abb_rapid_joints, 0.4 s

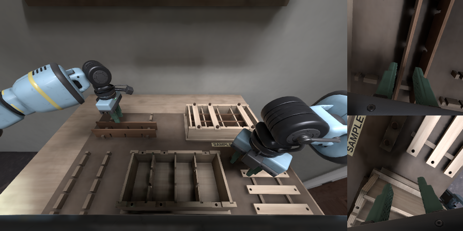R joints 111 57 -85 142 -86 93 -48, 315 -214 1001, 0 0 -100, -74 -67 -1, 42. L joints 108 44 -83 92 88 -94 -42, 537 253 988, 0 0 -100, -100 0 0, 28. Torso joints 451. Base. Head 0 45. Camera 169 0 1368, 71 0 -71, 0 -100 0
T_ROB_R: MoveAbsJ [111.3,57.4,-85.1,141.6,-86.3,92.8,-47.8], vmax, fine, tool0;
T_ROB_R: g_MoveTo 41.9;
T_ROB_L: MoveAbsJ [107.6,43.7,-83.4,91.7,87.8,-94.1,-42.3], vmax, fine, tool0;
T_ROB_L: g_MoveTo 27.9;
Set_torso [451.1];
Set_base [0.0,0.0,0.0];
Set_head [0.1,44.9];

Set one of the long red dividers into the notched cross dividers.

T_ROB_R: MoveAbsJ [109.0,76.3,-88.0,140.4,-90.5,90.2,-36.4], vmax, fine, tool0;
T_ROB_L: MoveAbsJ [107.6,43.5,-83.5,91.2,87.8,-94.1,-42.7], vmax, fine, tool0;
Set_base [0.1,0.0,0.0];
Set_head [0.2,44.8];
